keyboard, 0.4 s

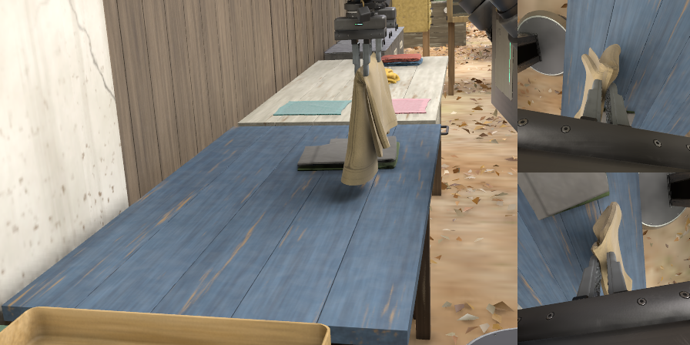R 273 259 1894, 0 100 0, 96 0 -26, 11. L 215 260 1691, -1 100 0, -96 -1 26, 8. Base. Camera 580, -2 27 96, 100 7 0

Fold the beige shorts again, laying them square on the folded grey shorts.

R> w1 x5 L> w1 x3 B 1 0 -8.2
